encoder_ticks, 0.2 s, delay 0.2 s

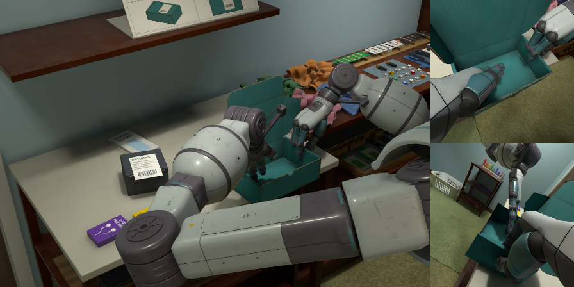R joints 67 34 -30 98 90 -83 -53, 692 -106 852, -1 24 -97, 0 97 24, 0, tips 23 48 151, 25 71 154, 9 55 80. L joints 93 50 -71 117 79 -72 66, 589 63 868, -53 -36 -77, -85 17 50, 35, tips 72 -128 92, 38 -177 120, 6 -189 126. Torso joints 401. Base. Camera -287 881 1732, 70 -48 -52, -57 -82 -2
2806,2436,1708,3158,3073,1107,1447,0,23,48,151,25,71,154,9,55,80,3101,2622,1238,3381,2950,1226,2802,35,72,-128,92,38,-177,120,6,-189,126,401,0,0,2048

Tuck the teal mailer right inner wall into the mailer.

2798,2431,1704,3143,3068,1113,1430,0,24,65,145,28,51,146,9,56,78,3098,2604,1230,3335,3020,1190,2793,20,72,-128,92,38,-177,120,-6,-163,147,400,0,0,2048
